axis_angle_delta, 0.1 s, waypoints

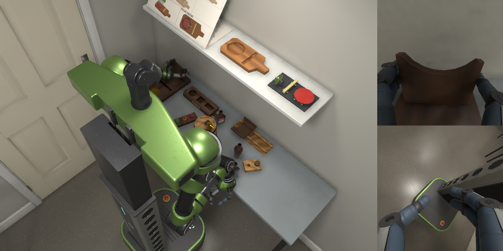R 200 -244 11, -65 -8 -75, -63 61 48, 32, tips 0 -25 145, 12 24 146, -12 24 147. L 634 501 89, 95 0 -33, -1 -100 -3, 115, tips 0 65 146, 12 -67 147, -12 -67 147. Base. Camera -297 -569 1617, 37 40 -84, 73 -69 0

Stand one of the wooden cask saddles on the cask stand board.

right position: 0.0 0.0 0.0; rotation: 0.99 -0.17 0.01 0.1; gripper: 3.2; thumb: 0.0 0.1 0.0; index: 0.0 0.0 0.0; middle: 0.0 0.0 0.0
left position: 0.0 0.0 -0.4; rotation: -0.05 1.00 -0.02 0.5; gripper: 10.0; thumb: 0.0 -3.1 0.3; index: 0.0 2.8 0.4; middle: 0.0 2.8 0.3
base: -0.1 0.0 0.0
